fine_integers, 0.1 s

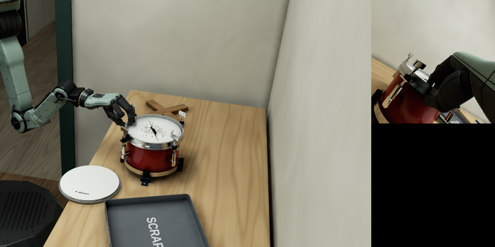R 580 -316 957, 64 -30 -71, 64 -30 70, 16, tips 19 37 149, 31 73 150, 9 72 151, -14 48 80. Base. Camera 579 -1891 1848, 12 86 -49, 99 -9 9
58050,-31597,95650,20481,13079,5394,1596,1944,3746,14894,3087,7322,15047,865,7182,15101,-1370,4825,7968,0,0,0

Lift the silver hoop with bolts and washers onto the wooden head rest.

58072,-31601,95511,20493,13093,5388,0,2252,6810,13736,2837,5698,14445,759,5942,14333,-1370,4825,7569,-9,0,-1
